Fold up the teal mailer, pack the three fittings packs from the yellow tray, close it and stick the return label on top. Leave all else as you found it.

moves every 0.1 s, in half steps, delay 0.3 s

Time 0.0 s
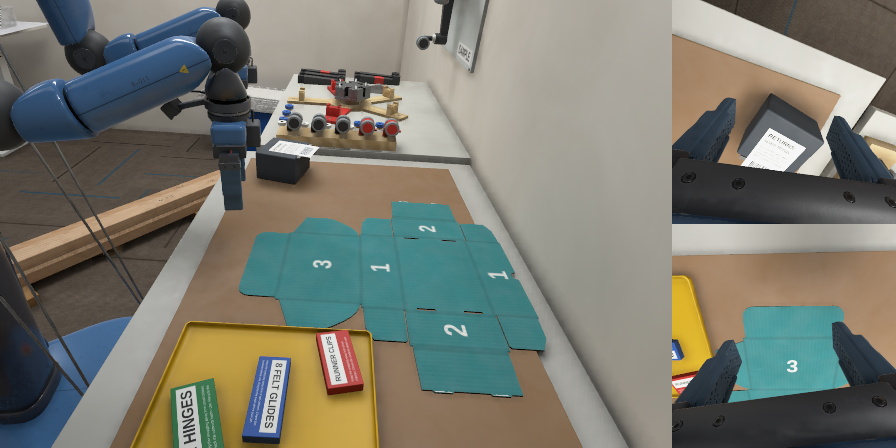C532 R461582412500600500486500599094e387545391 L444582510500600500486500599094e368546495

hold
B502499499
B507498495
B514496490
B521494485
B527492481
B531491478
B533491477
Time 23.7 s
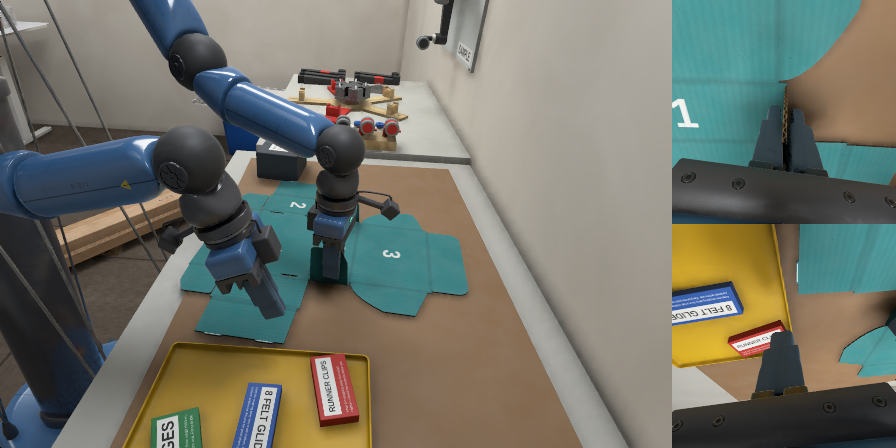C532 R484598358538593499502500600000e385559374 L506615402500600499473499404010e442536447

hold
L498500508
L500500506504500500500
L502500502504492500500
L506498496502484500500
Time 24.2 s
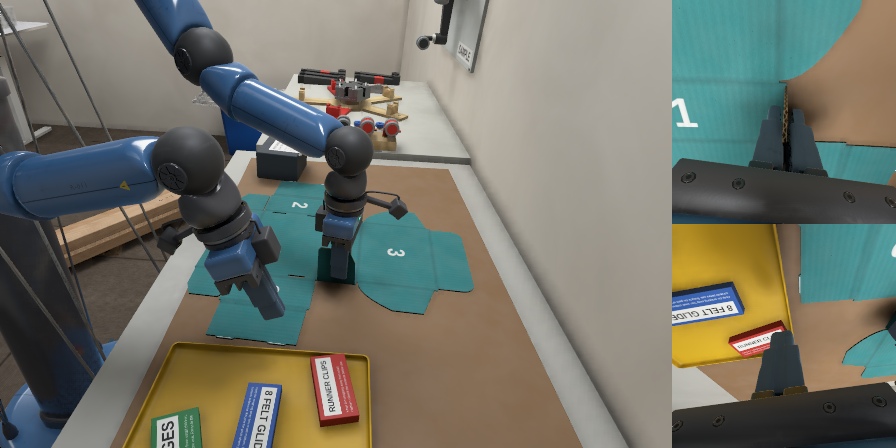C532 R484598358538593499502500600000e385559374 L507616403500600498475498403010e443535447

L508498496502480500500
L512498496502480500500
L514498498500488500500
L514498498
L512500498500502500500
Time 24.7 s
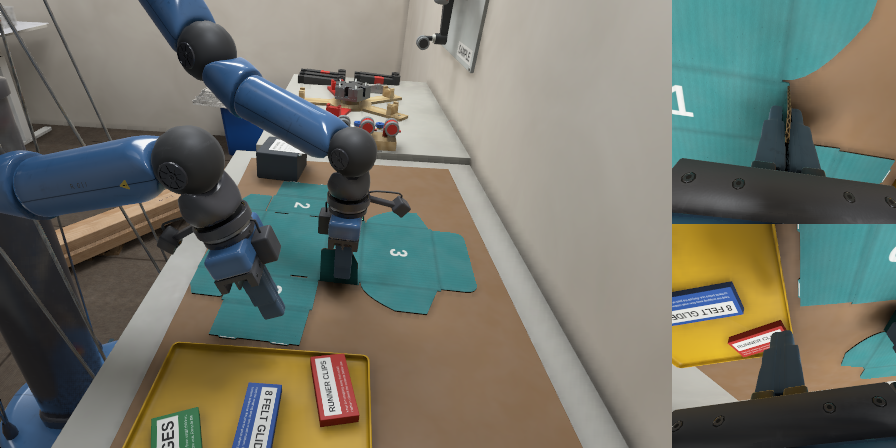C532 R484598358538593499502500600000e385559374 L510615402500600500492500400007e447531444

L508500498
L504500500
L502500500
hold
hold
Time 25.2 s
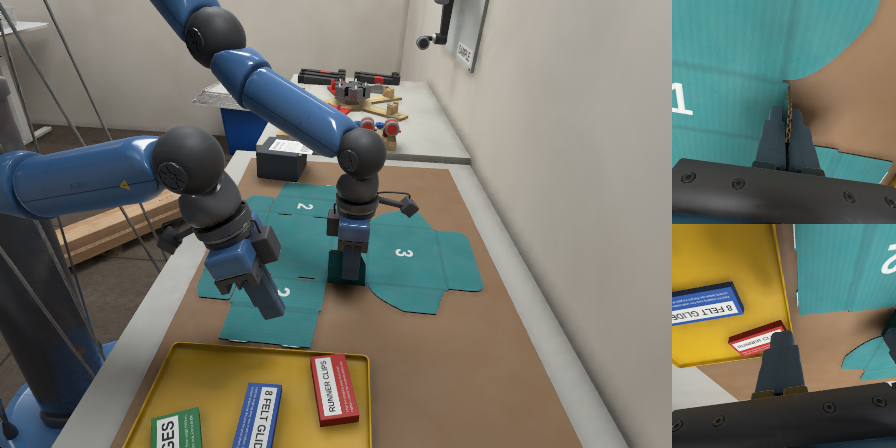C532 R484598358538593499502500600000e385559374 L512616401500600500492500400007e451526442

L498500500500502500523
hold
L500500500500500500500
hold
hold
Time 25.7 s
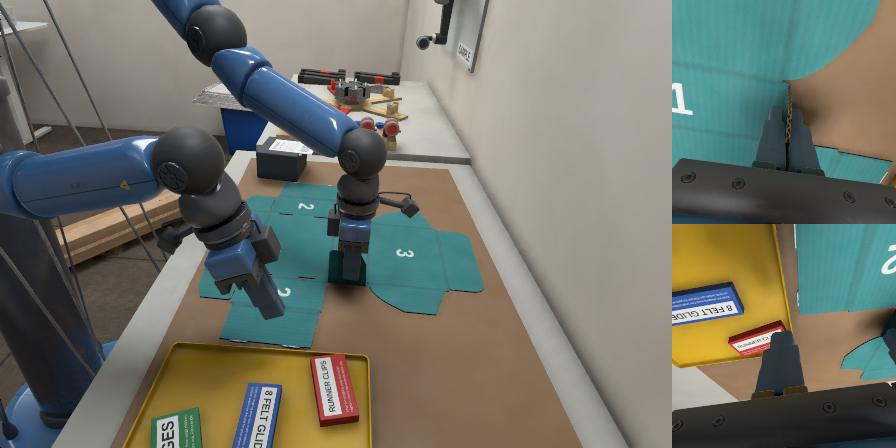C532 R484598358538593499502500600000e385559374 L512616401500600500491500400016e451526442

hold
hold
hold
L500494500
L500464500
L500434500
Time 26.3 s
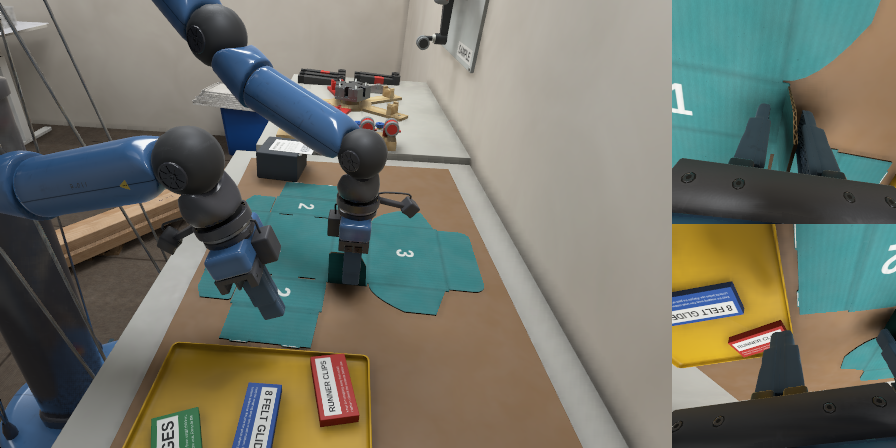C532 R484598358538593499502500600000e385559374 L512616401500600500491500400030e451525442

L498424500
L498432500
L498458500
L500484500
hold
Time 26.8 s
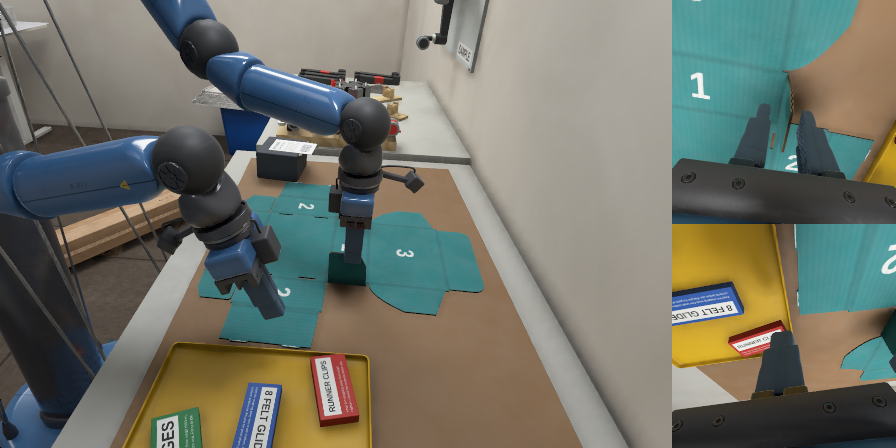C532 R484598358538593499502500600000e385559374 L512599401500600500491500400030e446532445

hold
R500498500
R500490500e500492500 L498490500e498494500
R500474500e500476500 L498474500e498478500
R498460500e500462500 L500460500e500464500
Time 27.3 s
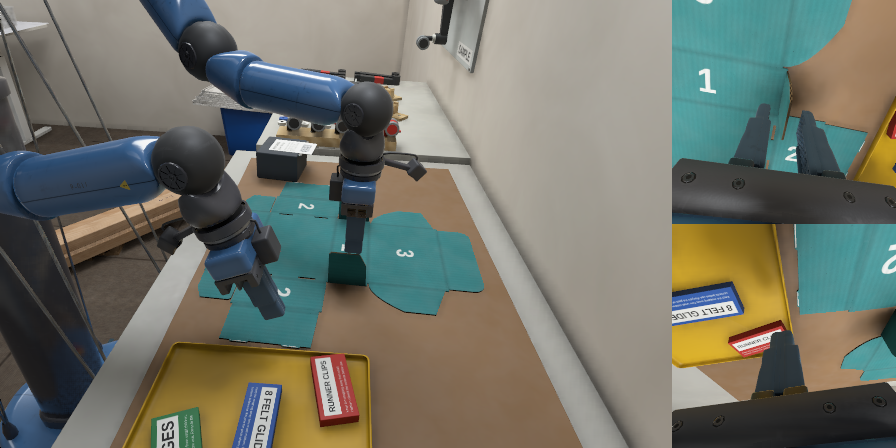C532 R484598358538593499502500600000e385559374 L512599401500600500491500400030e446532445

R498454500e500458500 L500452500e500460500
R500456500e500460500 L500454500e500460500
R500464500e500460500 L500466500e500460500
R500480500e498472500 L500482500e500472500
hold
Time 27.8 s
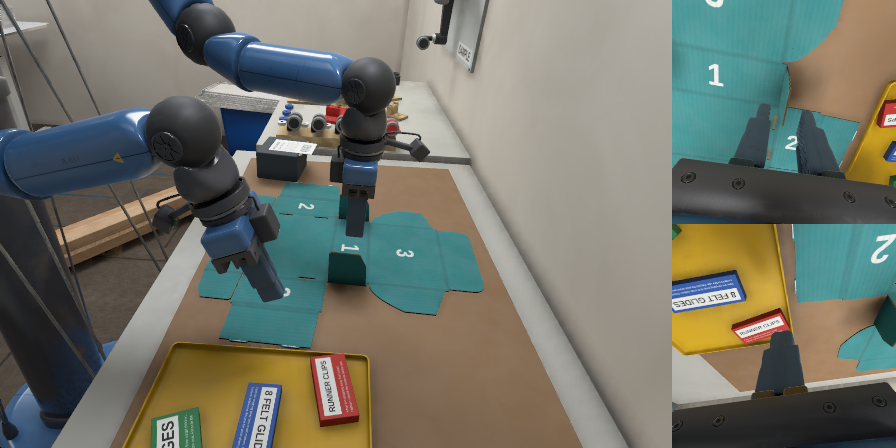C532 R484588358538593499502500600000e385550374 L512588401500600500491500400030e446523446

hold
hold
hold
R488504512500500504500 L492500508500488500470
R471512525502502510500 L484502516498472500500
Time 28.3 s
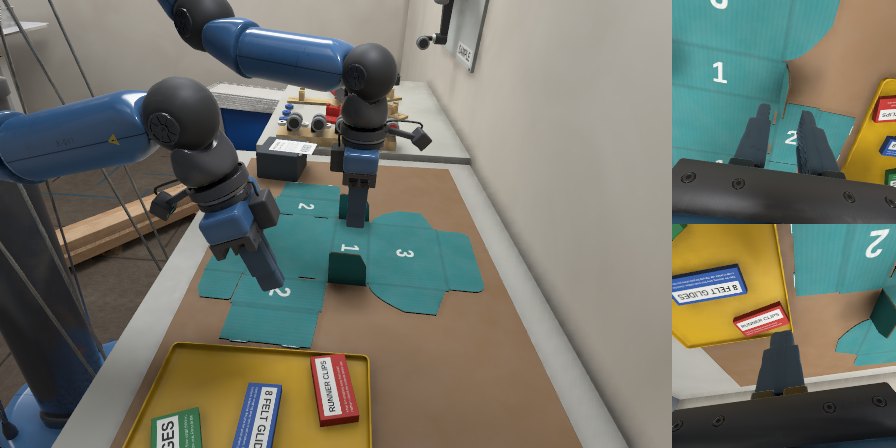C532 R484586358538593499502500600000e385546374 L512586401500600500491500400030e446520445

R447524545502504518500 L469508527496450500500
R426532562501504526500 L457510539496428502500
R414538574503504530500 L451512547494418502500
R412540576503504530500 L449512549494414504500
R418542568501504528500 L447514547494412506500
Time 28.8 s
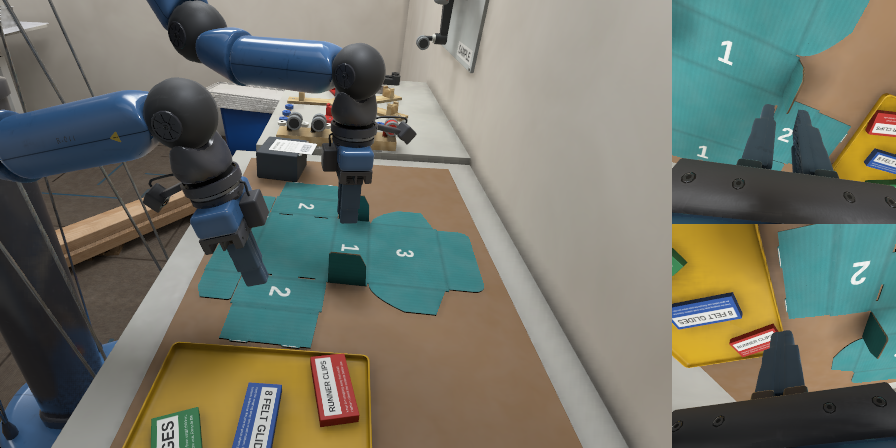C532 R473591367525597499504500600000e380546374 L506588407500600497528498404007e439528452

R430544558501504526500 L449514545494410508500
R455550539502502518500 L449514547494410508500
R477556519502502508500 L449514547494412510500
R490554508 L449514547494412512500
R496546502 L449512547496412512500
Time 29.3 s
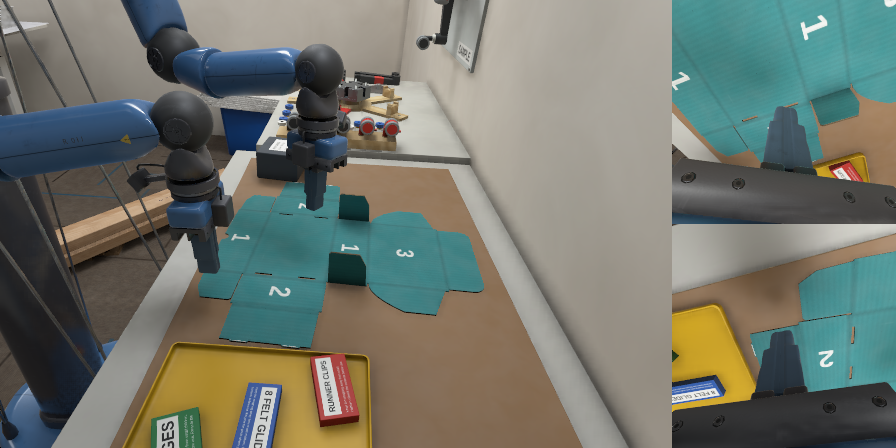C532 R454603383502600499508500600000e374545371 L492591420500600491590496457000e422540464

R500530500 L447512547496412512500
R500514500 L447514547494412514500
R500504500 L449514547494412514500
L449512547496412516500
L449512547494414518500
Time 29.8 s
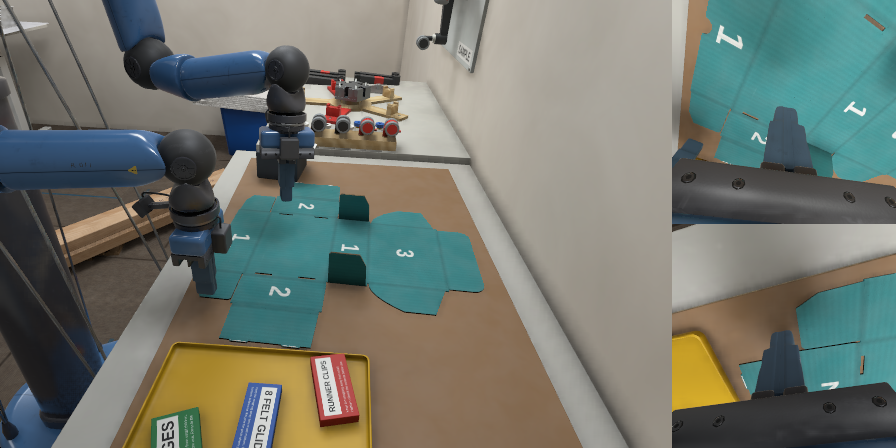C532 R452614384501600500509500600000e374545370 L476595434499599483588508546000e405545475

L449514547494414518500
L451516545496418518500
L455518541496424518500
L467530529496444514500
L480542517498466508500
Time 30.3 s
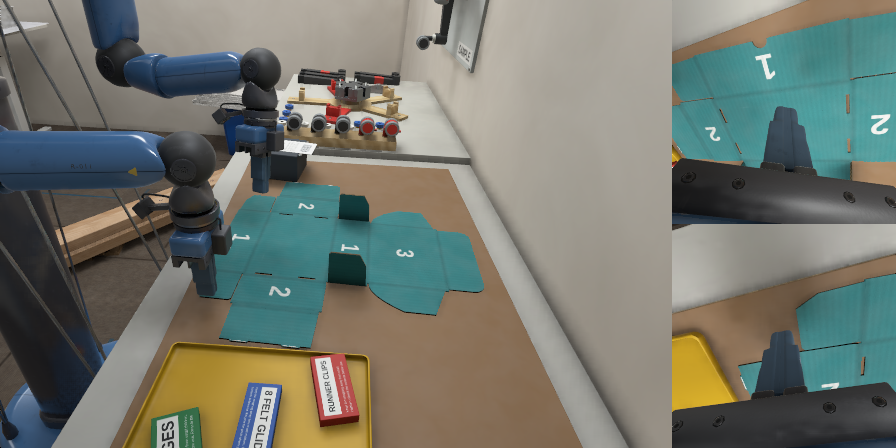C532 R452614384501600500509500600000e374545371 L462599447499597477526522594000e387546483

L492552508500484504500
L498558502
L500556500
L500550500
L500540500
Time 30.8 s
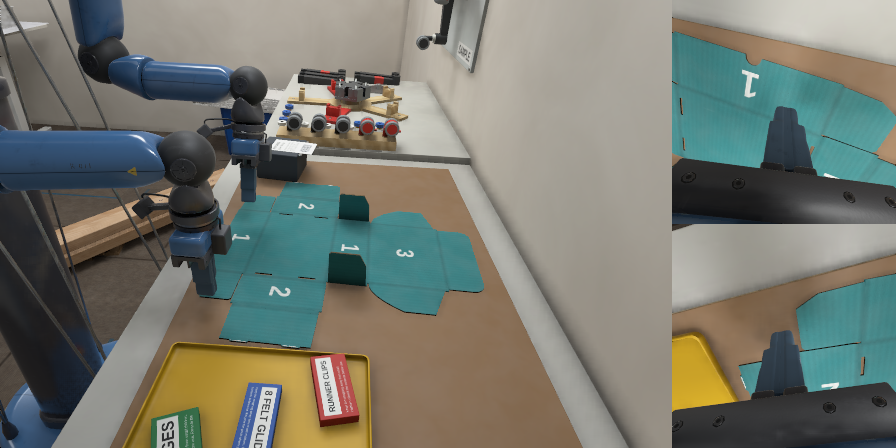C532 R452614384501600500509500600000e374545371 L458611450499597475502525597000e381546484

L500530500
L500524500
L500520500
L500520500
R504500500500500502500
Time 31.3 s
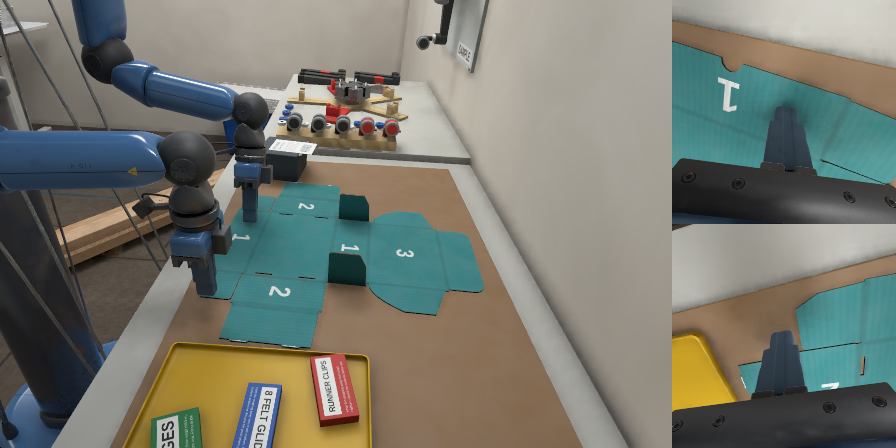C532 R452614384501600500509500600000e374545371 L458620450499597475502525597000e383546483

hold
hold
hold
hold
R504500502
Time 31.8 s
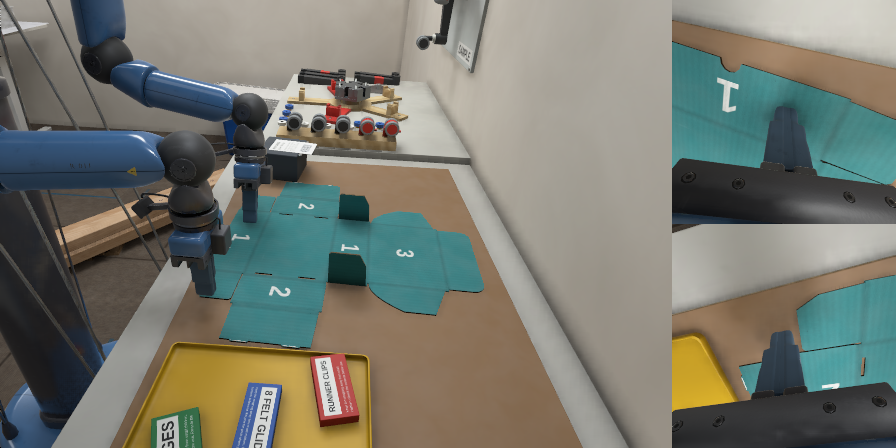C532 R452614384500600500509500600000e374545371 L458620450499597475502525597000e383546483

R506500502
hold
hold
hold
R502508500
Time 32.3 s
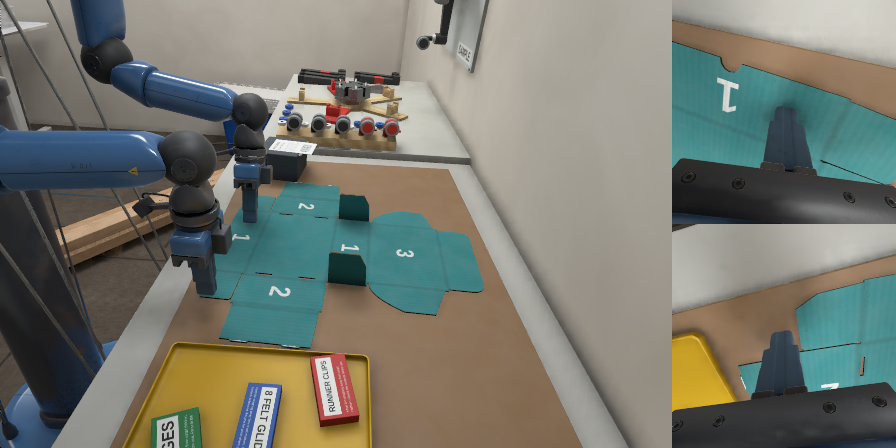C532 R452614384500600500509500600000e375545371 L458620450499597475502525597000e383546483

R502518500
R502528502
R504534502
R504528502
R502516504
R502508510
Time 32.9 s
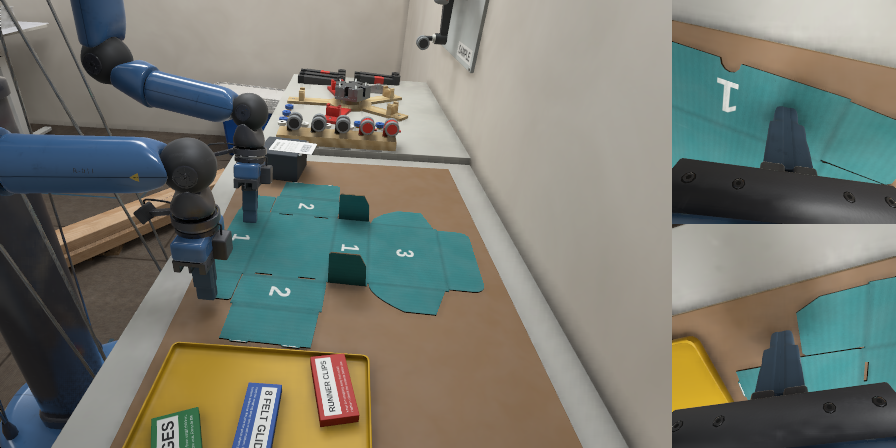C532 R452619385500600500509500600000e376545371 L458620450499597475502525597000e383546483

R504502516
R504500516
R504500514502500500500
R504494514510500498500
R504486514520500499500
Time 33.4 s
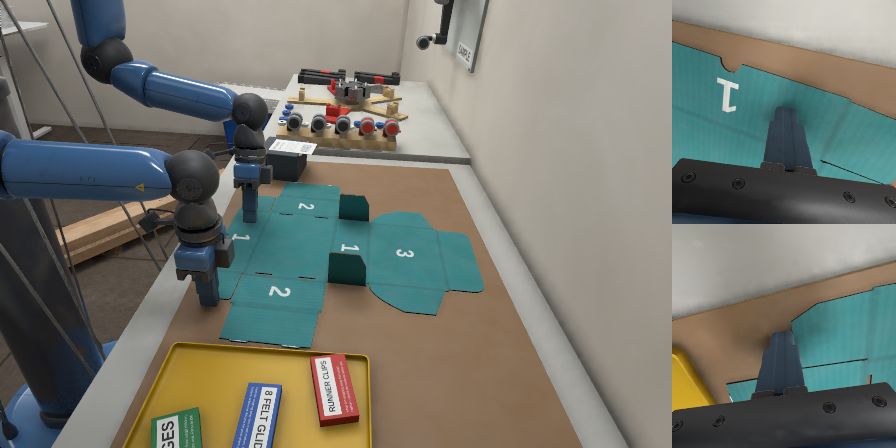C532 R452621386500600499509501600000e377545370 L458620450499597476502524597000e383546483

R504480516530500499500
R504476518534500497500
R505476522536500497500
R505478524534500497500
R505480528530500499500
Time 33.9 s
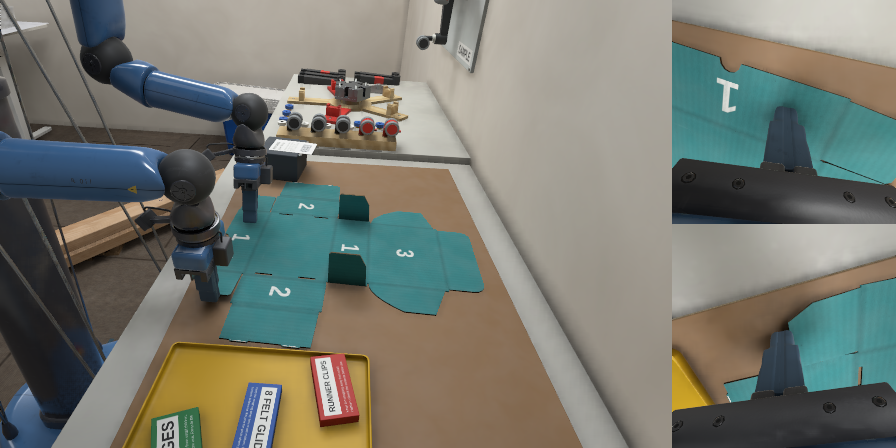C532 R452617387502599517509483598000e373545372 L458620450499597476502524597000e383546483

R505482532524500499500
R507482540518500498500
R507484544
R509484546498500502500
R507492550488500502500
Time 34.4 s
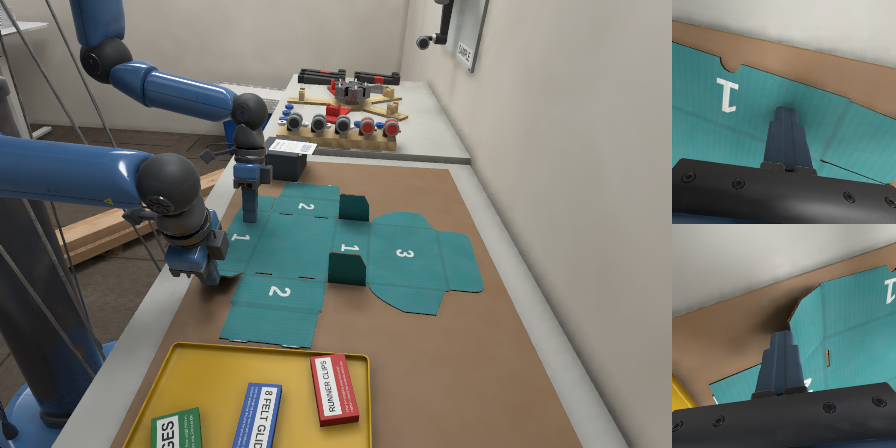C532 R453611394504592539508461592000e372545374 L458620450499597476502524597000e383546483

R509504552482500502500
R509516554478500503500
R509524554480500503500
R507530548486500502500
R505536536490500500500
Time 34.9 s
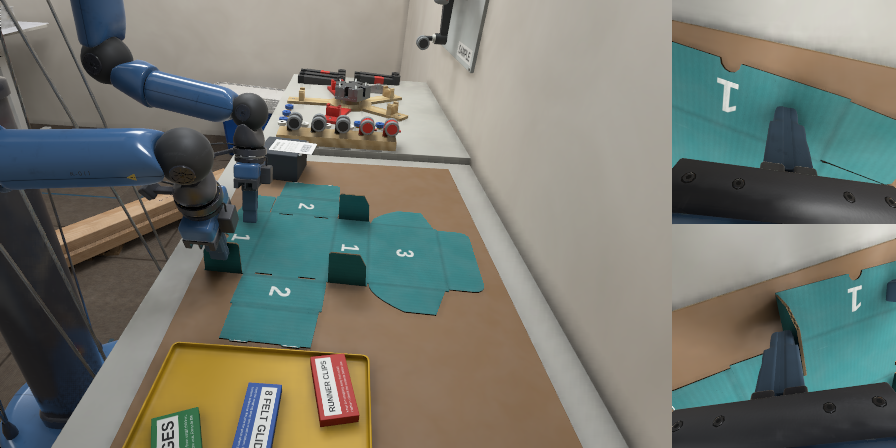C532 R454610406503595530509470595000e377545370 L458620450499597475502525597000e383546483

R505536522494500500500
R504532512 L500516500
R504526506498500502500 L500506502
R502516502 L500482508502500500500
R502516502 L502460518504500500500
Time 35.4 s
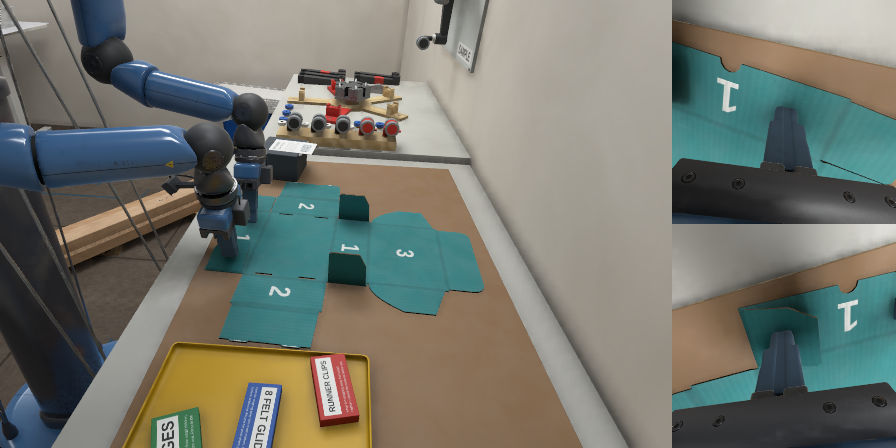C532 R455618416502598518509482598000e384546370 L458620450499597475502525597000e383546483

L507468548510502500500
L510492582516504500500
L513504606522506499500
L513506616524508499500
R502518502 L511510604522506501500
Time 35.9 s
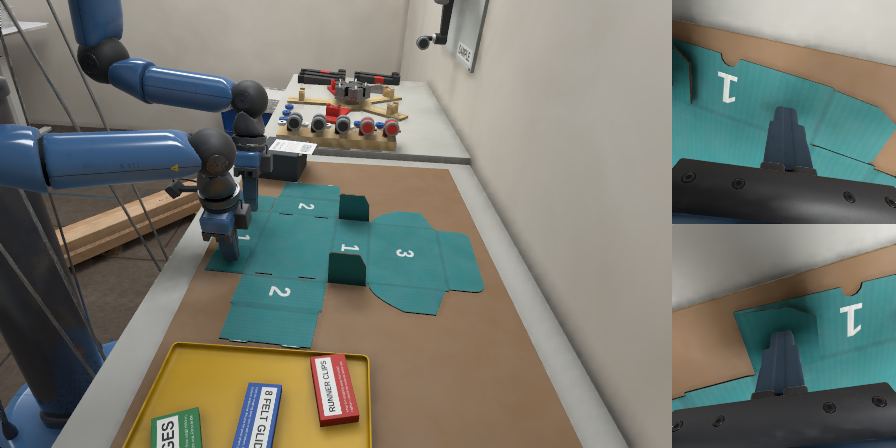C532 R455619416502598517509483598000e385546371 L459615461499598483504517598000e381546483

L510514582518504500500
L507524548
L505534520504502500500
L504524506
L504508502502500500500
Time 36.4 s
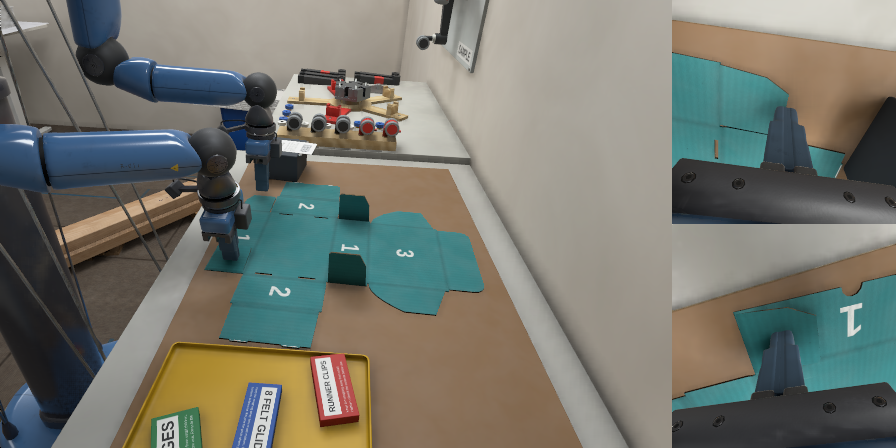C532 R455619416502599517509483598000e385546371 L461617484500600498508502600000e383546480

L504502500
hold
hold
hold
L504502502
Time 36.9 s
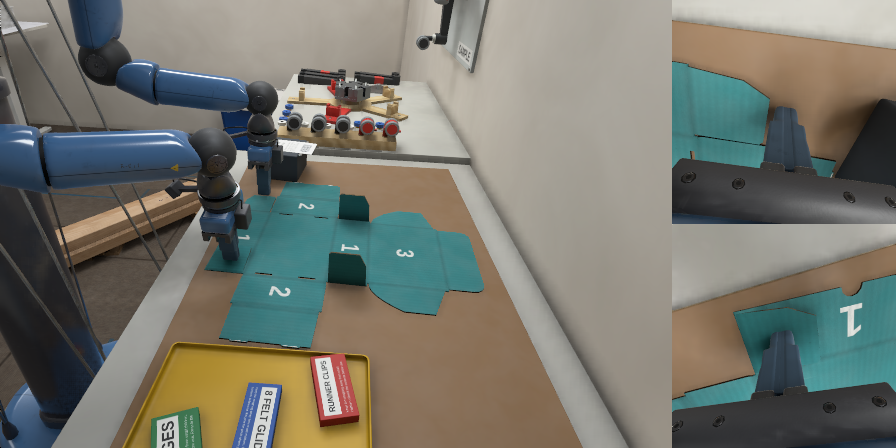C532 R455619416502599517509483598000e385546371 L461621485500600500509500600000e384546481

L506502502
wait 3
L502502494
L502504488
L502502486
L500502484498500500500
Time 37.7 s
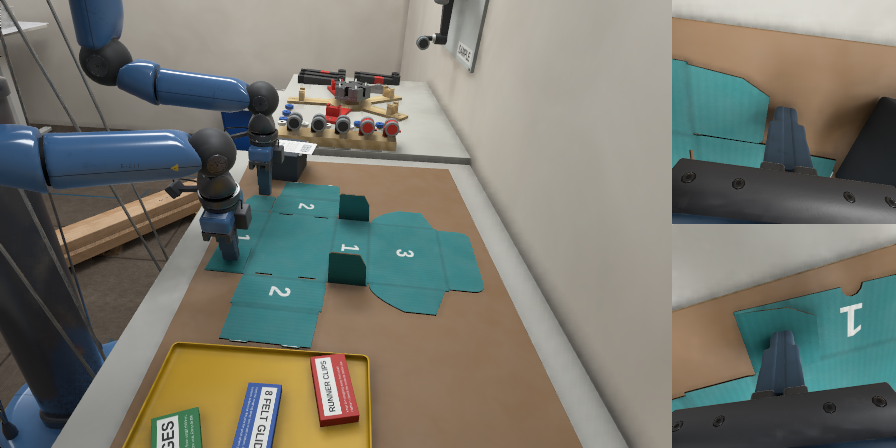C532 R455619416502599517509483598000e385546371 L461621485500600500509500600000e384546481

L500496488492500502500
L500490490484500502500
L500484488474500503500
L500480486468500503500
L500478484466500503500
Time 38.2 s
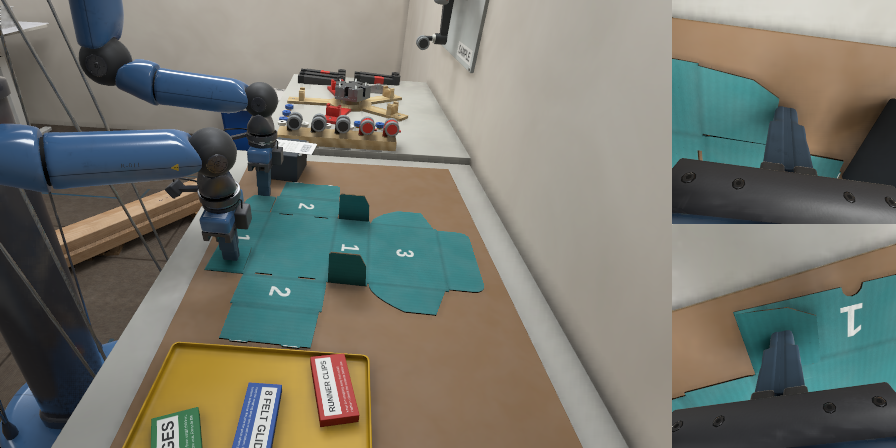C532 R455619416501599516509484598000e385546371 L461620483500600495509505600000e383546481

L500480482466500503500
L501480478470500503500
L501482474474500503500
L499482466482500504500
L499480464490500502500
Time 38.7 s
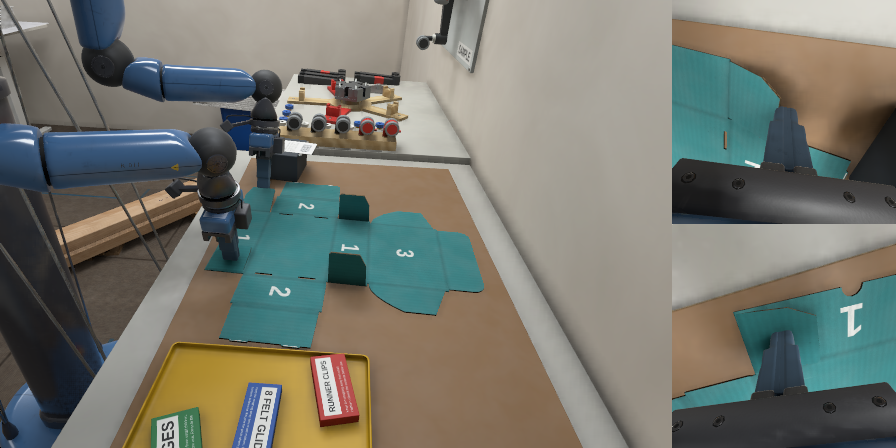C532 R455619416502599517509483598000e385546371 L461614481498595470508530595000e386546480

L499482458500500500500
L497490452508500500500
L497502448516500498500
L499514448522500499500
L499524448520500499500
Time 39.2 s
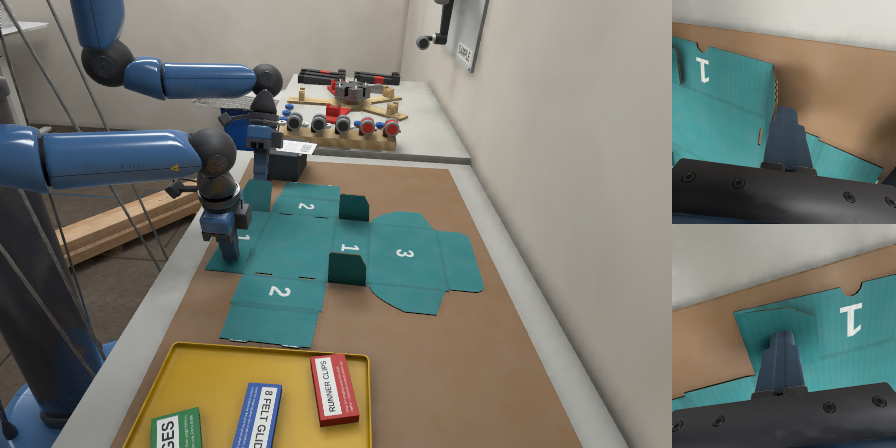C532 R455619416502599517509483598000e385546371 L460609469496593463508537593000e384546480

L497530450516500498500
L499534462510500498500
L501536474506500500500
L502528486504500500500
R502514502 L502518494502500500500
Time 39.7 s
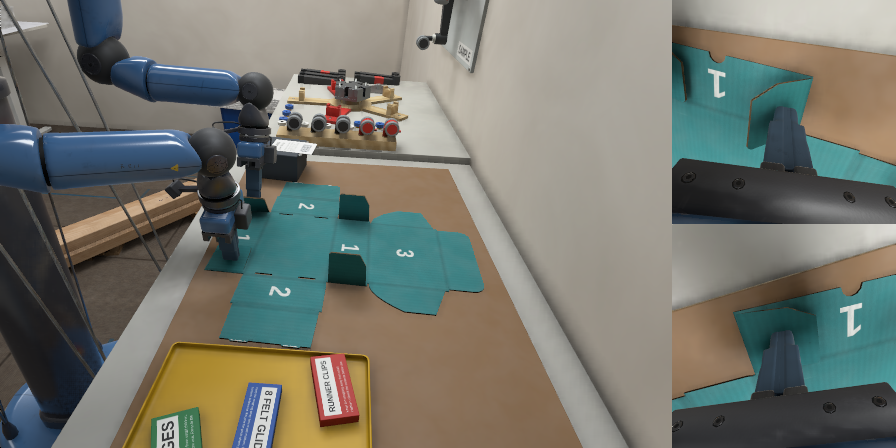C532 R455619416502599517509483598000e385546371 L459614456498598479509521597000e383546483

R502496498498500500500 L502510498
R502470494496500500500 L504500502502500500500
R500436490492500500500 L504474506504500500500
R498416488492500500540 L504448508506500500500
R498428490494500500540 L508436498504500498500
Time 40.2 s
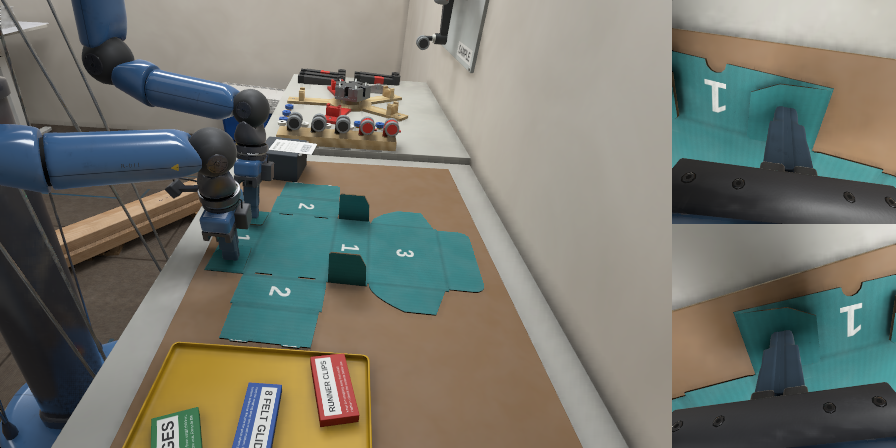C532 R455618416501599516509484598000e384546370 L459619454498598482509518598000e384546483

R498450494496498502540 L521440481498500496500
R500470496498484500540 L541470447486500492500
R502484494498468498540 L560502418474500489500
R500492490498446496540 L568518404466500489500
R500496488496426494540 L569520400464498487500
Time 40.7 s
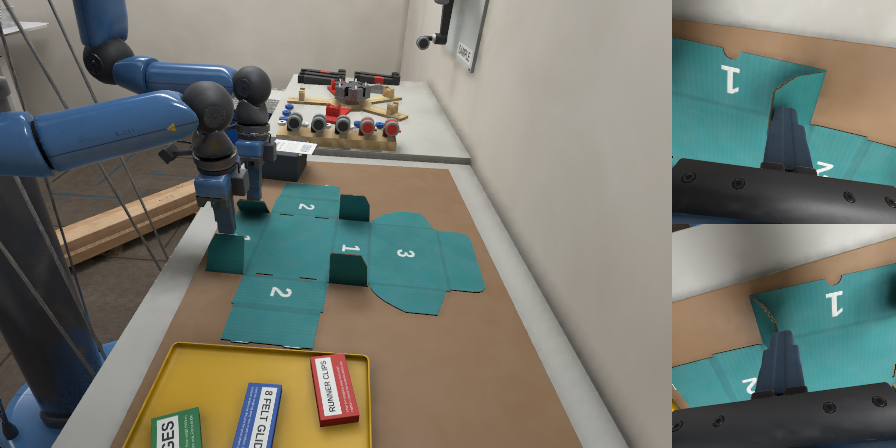C532 R455601414501599511507489599005e384546370 L462605451501599483509517598000e386546483

R498498488496414492540 L558516415470498487500
R498496488496412492533 L544512437476500491500
R496496486496410492500 L525510463486500496500
R498496486496410494500 L508510486494498498500
R498496486496414496500 L502508498
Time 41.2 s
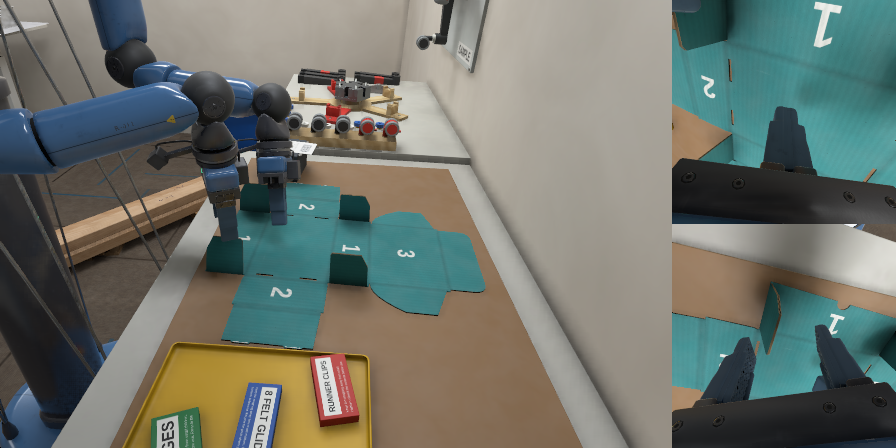C532 R455599410501600508440494579084e383546370 L480610426511589455512543589000e399546479

R500496488496420496500
R498498492498440496500 L500500500
R498498494498462498500
R500500496500482498500
R500500500
